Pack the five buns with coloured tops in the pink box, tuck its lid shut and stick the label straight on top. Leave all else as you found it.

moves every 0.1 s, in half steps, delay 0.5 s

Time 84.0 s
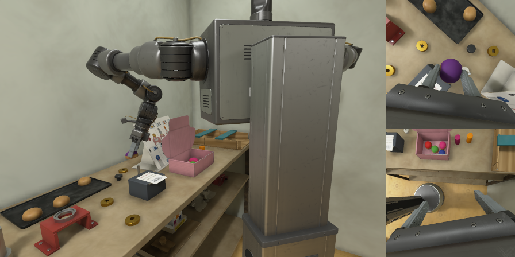C511 R598523523459591510524500597110e684468498 L432573473461592496502505600050e413472459

L610508556501522495500
L607512562502524496500
L604514569502526496500e596512543
L601518575505528497500e590512537
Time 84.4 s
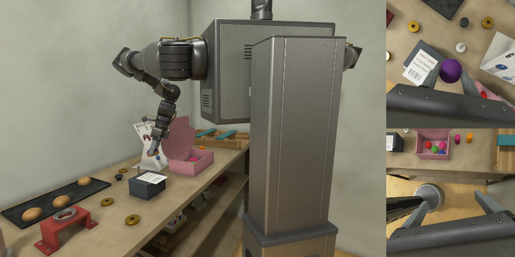C511 R598523523459591510524500597110e684468498 L455574481465594500515506599050e431469479

L596522576506530499500e591518532
L585532568504526500500
L572542559504522500500
L547542540503514498500
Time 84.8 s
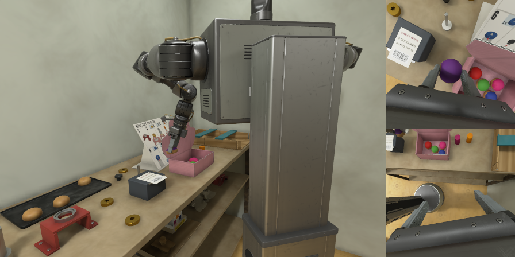C511 R598523523459591510524500597110e684468498 L476575492468595506530504595050e449472490

L522536522502508499500
L506522506
hold
hold
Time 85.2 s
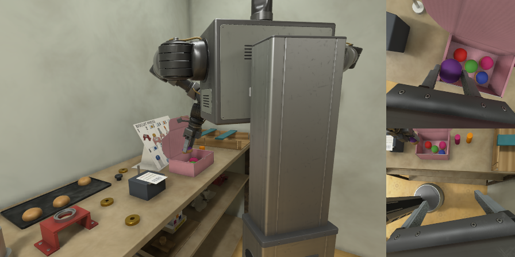C511 R598523523459591510524500597110e684468498 L494581506471595514547502588050e467475497

hold
hold
hold
L498500501
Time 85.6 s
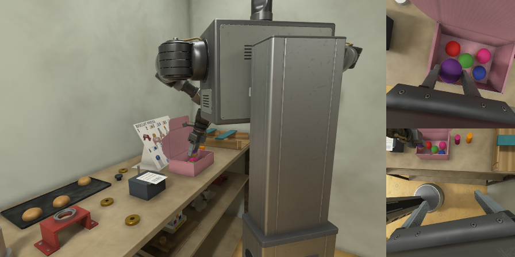C511 R598523523459591510524500597110e684468498 L499586510472595516551501586050e473481499

hold
hold
hold
hold
hold
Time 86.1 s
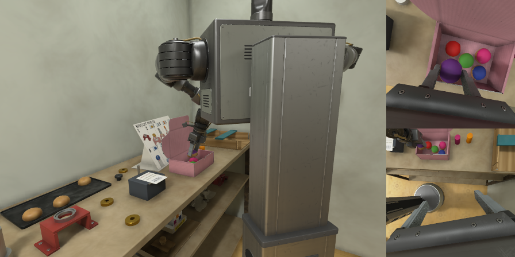C511 R598523523459591510524500597110e684468498 L499586510472595516551500586050e473481499

L499508498
L500522500
L500544500
L501560502
L498570501
L497572502
L498562501e502556492
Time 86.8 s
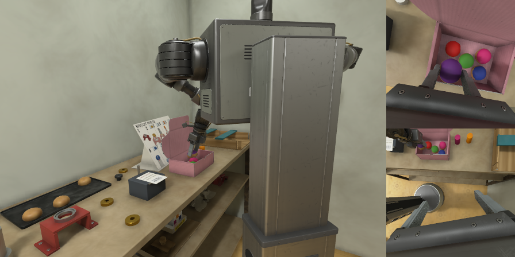C511 R598523523459591510524500597110e684468498 L498587510472595516551501586050e473482499

L500546500e494552490
L500532500e492540491
L498522501502500499512
L498512501
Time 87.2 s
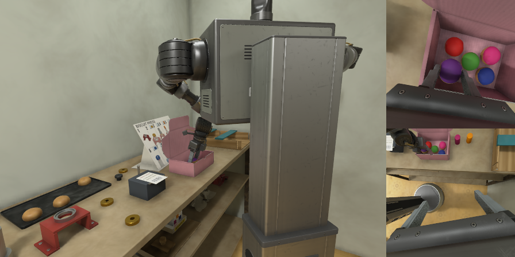C511 R598523523459591510524500597110e684468498 L498599511472595516551501586050e474490498

L500504500
hold
hold
hold
